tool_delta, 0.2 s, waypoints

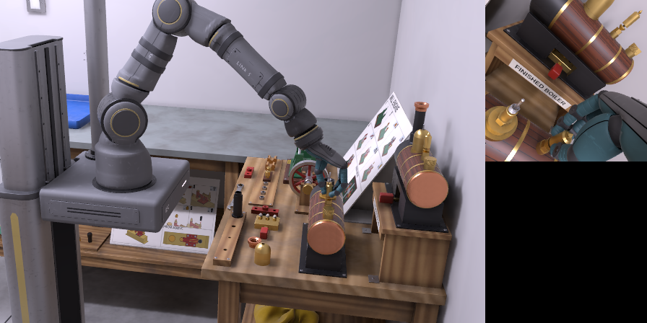R 209 470 1122, -1 100 1, 94 1 -34, 5, tips 11 29 104, 21 47 105, 4 47 105. Base. Camera 636, 1 34 94, 100 -4 0

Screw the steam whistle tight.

R500501501500499551495t503515495i498492497m500493497 B500500500
